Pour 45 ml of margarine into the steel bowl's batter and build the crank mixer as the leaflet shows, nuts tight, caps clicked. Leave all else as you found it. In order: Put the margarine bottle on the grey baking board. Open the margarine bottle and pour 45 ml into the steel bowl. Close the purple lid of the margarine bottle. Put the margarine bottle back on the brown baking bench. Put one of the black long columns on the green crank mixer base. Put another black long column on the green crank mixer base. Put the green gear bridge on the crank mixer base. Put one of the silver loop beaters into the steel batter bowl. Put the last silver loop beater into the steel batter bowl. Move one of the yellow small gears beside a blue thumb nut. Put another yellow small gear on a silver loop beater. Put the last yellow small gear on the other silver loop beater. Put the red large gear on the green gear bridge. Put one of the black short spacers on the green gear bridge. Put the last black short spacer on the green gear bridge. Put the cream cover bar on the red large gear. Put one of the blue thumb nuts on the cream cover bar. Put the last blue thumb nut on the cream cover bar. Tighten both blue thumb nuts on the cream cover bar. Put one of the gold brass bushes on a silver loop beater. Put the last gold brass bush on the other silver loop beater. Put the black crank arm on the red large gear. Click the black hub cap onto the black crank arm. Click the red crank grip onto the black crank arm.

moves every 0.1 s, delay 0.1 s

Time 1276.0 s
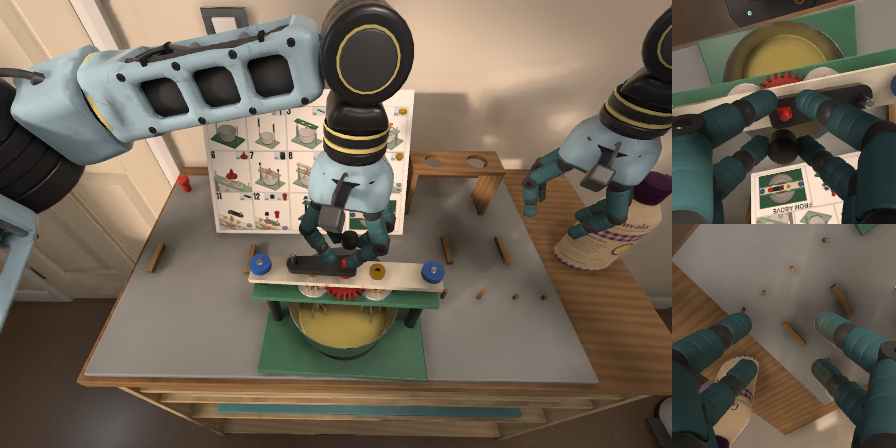C550 R573580321500600501424499565040t519472631i519528632m481528631r481472631e619547263 L501580307496599486404500527000t519508627i519497625m481484630r481515630e429539302 E500550

L499500498i500517490
L498502497t500494498i500508496m500523489r500477489
L498504497t500501500i500499500m500514494r500486494
L498505496t500507503i500490504m500504499r500496499
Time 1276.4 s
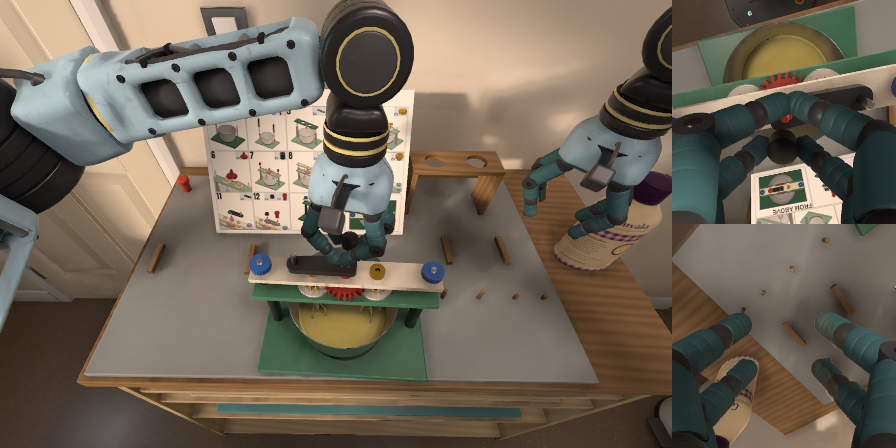C550 R573580321500600501424499565040t519472631i519528632m481528631r481472631e619547263 L501581306496599486404500527000t519509627i519496625m481484630r481515630e429540302 E500550

L498505496t500508503i500488505m500502500r500498500
L498505496t500505502i500492504m500504499r500496499
L498505496t500494497i500508496m500517493r500484493
L498506496t500485493i500522488m500527486r500473486
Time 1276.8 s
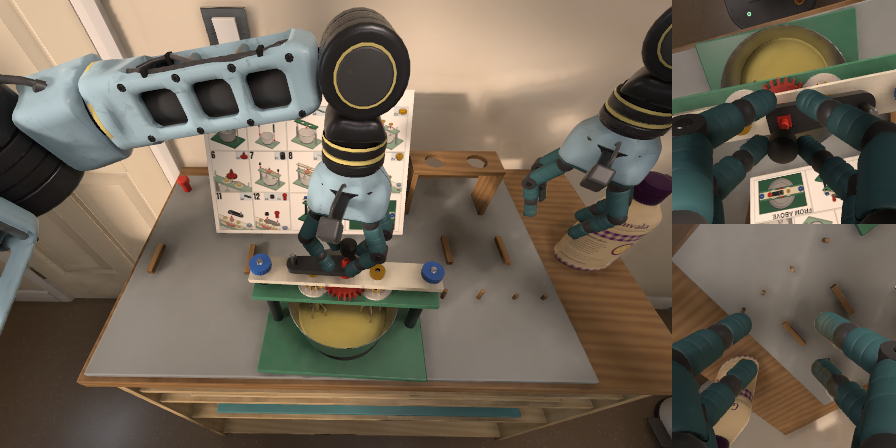C550 R573580321500600501424499565040t519472631i519528632m481528631r481472631e619547263 L501583305496599486404500527009t519514629i519489629m481483631r481515631e428541302 E500550

L497506496t500484492i500523486m500529484r500471483
L497506497t500491496i500514492m500528486r500472485
L498505498t500498499i500504498m500519492r500481491
L499506498t500504502i500495503m500509497r500491497
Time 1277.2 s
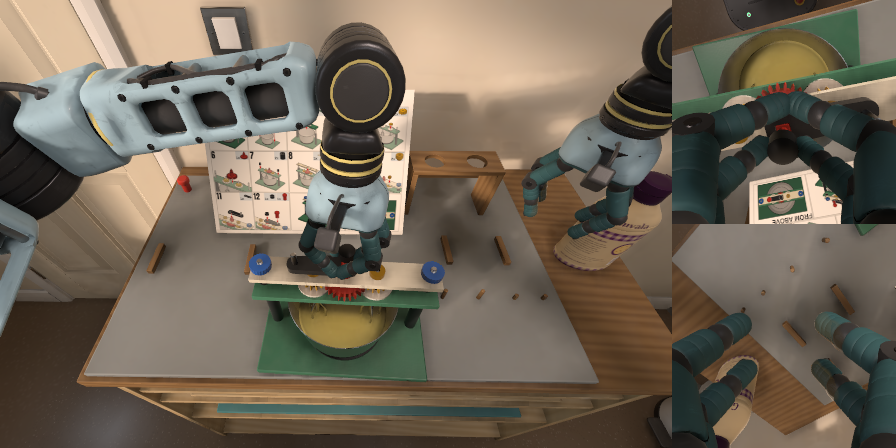C550 R573580321500600501424499565040t519472631i519528632m481528631r481472631e619547263 L500586305496599486404500527000t519509627i519497625m481484630r481515630e427542302 E500550

L499506498t500509504i500488505m500502500r500498500
L499506499r500498499
L499506499t500499500i500499500m500510496r500490496
L499506499t500488495i500516492m500522490r500478490
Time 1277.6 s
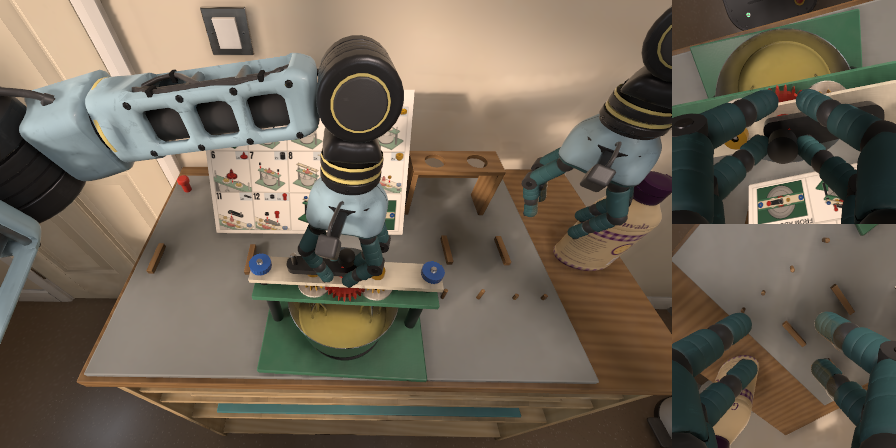C550 R573580321500600501424499565040t519472631i519528632m481528631r481472631e619547263 L500588305496599486404500527011t519515630i519488629m481483631r481516630e427543302 E500550

L499505499t500482491i500525486m500530484r500471484
L499503499t500487493i500519488
L499499499t500495497i500508495m500523489r500478489
Lt500502501i500499501m500513495r500487495
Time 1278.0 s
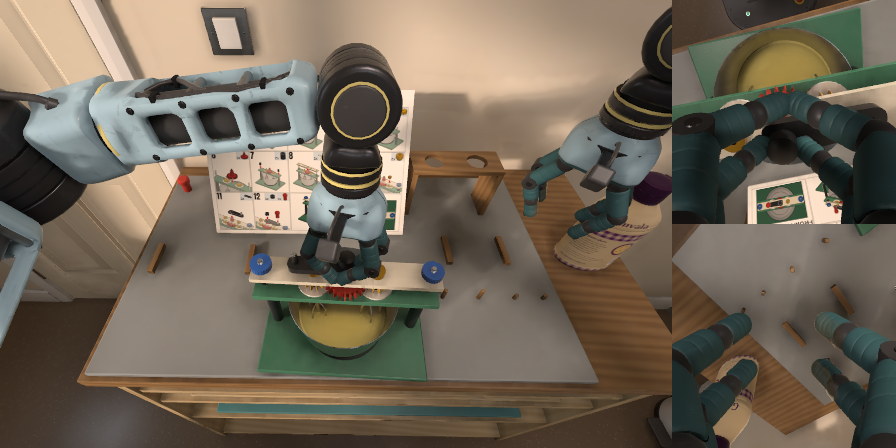C550 R573580321500600501424499565040t519472631i519528632m481528631r481472631e619547263 L501589305496599486404500527000t519508627i519497625m481484630r481514630e427543302 E500550

Lt500508503i500489504m500504499r500497499
Lt500509503i500488504m500502499r500498499
Lt500506502i500491503r500498499
Lt500502501i500496502
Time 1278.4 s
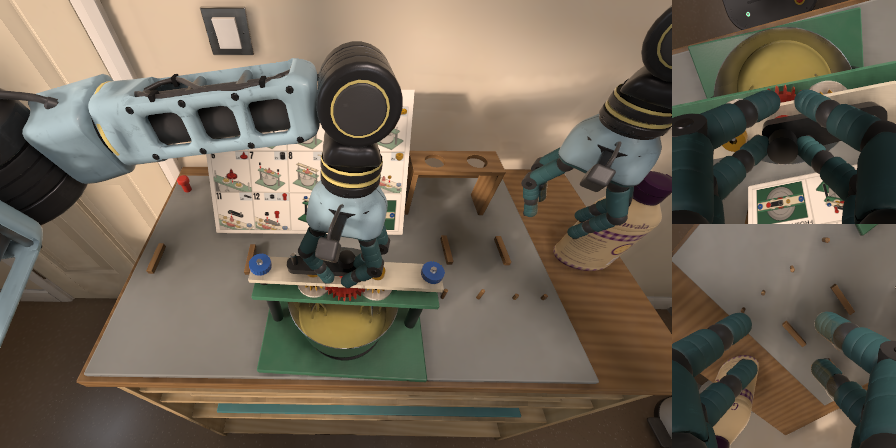C550 R573580321500600501424499565040t519472631i519528632m481528631r481472631e619547263 L500588305496599486404500527013t519516630i519487628m481483631r481516630e427543302 E500550

Lt500493498i500509497m500513495r500487495
Lt500485494i500521490m500524489r500476489
Lt500483492i500525487m500529485r500471485
Li500517490
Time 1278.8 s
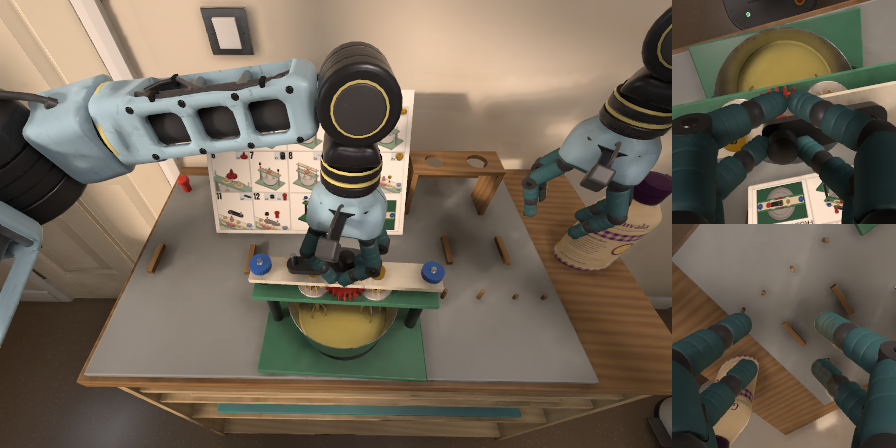C550 R573580321500600501424499565040t519472631i519528632m481528631r481472631e619547263 L500588305496599486404500527000t519508627i519497625m481484630r481514630e427543302 E500550

Lt500495498i500507496m500522490r500479490
Lt500502501i500498501m500512495r500488495
Lt500509503i500488504m500502499r500498499
Lr500498500
Lt500502500i500497501m500509497r500492497
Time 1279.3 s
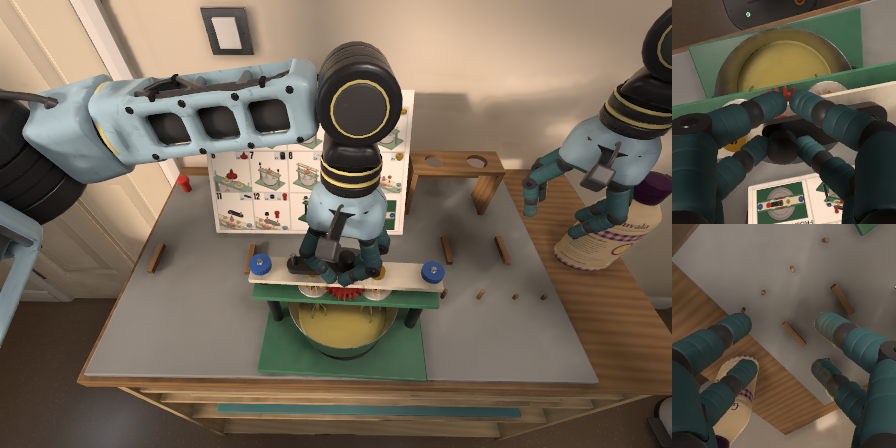C550 R573580321500600501424499565040t519472631i519528632m481528631r481472631e619547263 L500588305496599486404500527011t519515630i519488628m481483630r481516630e427543302 E500550

Lt500490496i500514494m500521491r500480491
Lt500483492i500524487m500530485r500471484
Li500520489
Lt500494497i500510495m500524488r500476488
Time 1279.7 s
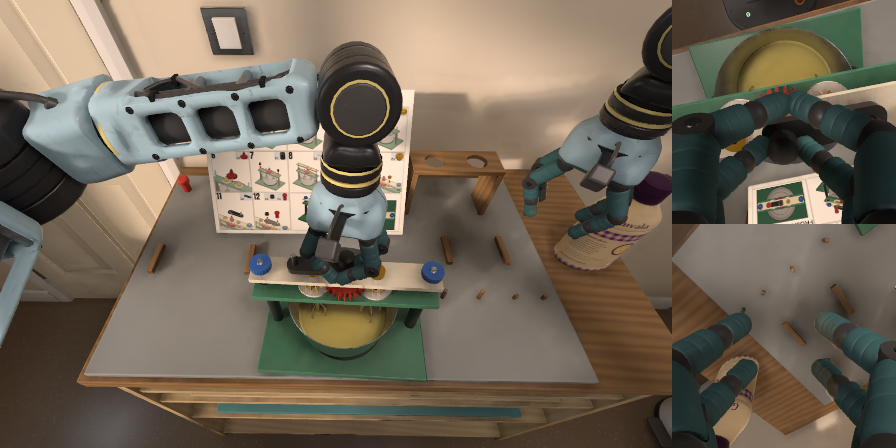C550 R573580321500600501424499565040t519472631i519528632m481528631r481472631e619547263 L500588305496599486404500527000t519509627i519497625m481484630r481515630e427543302 E500550

Lt500500501i500501500m500515494r500485494
Lt500507503i500491504m500505499r500494499
Lt500508503i500488504m500502499r500498499
Lt500505502i500492503m500505499r500495499
Lt500494497i500508496m500517493r500483493
Lt500484493i500522488m500528486r500472486
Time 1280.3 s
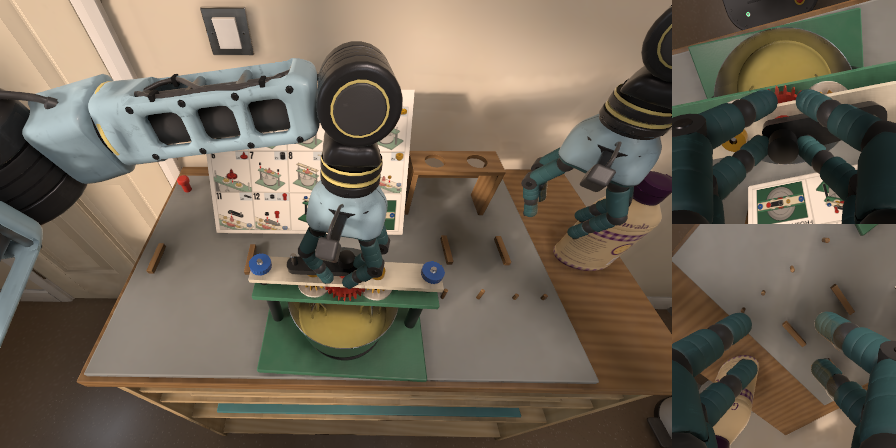C550 R573580321500600501424499565040t519472631i519528632m481528631r481472631e619547263 L500588305496599486404500527002t519511628i519493627m481484630r481515630e427543302 E500550

Lt500484492i500522487m500529484r500471484
Lt500492496i500513493m500527486r500473486
Lt500499500i500503499m500518492r500482492
Lt500505502i500494503m500508497r500492497
Lt500509503i500488504m500502499r500498499
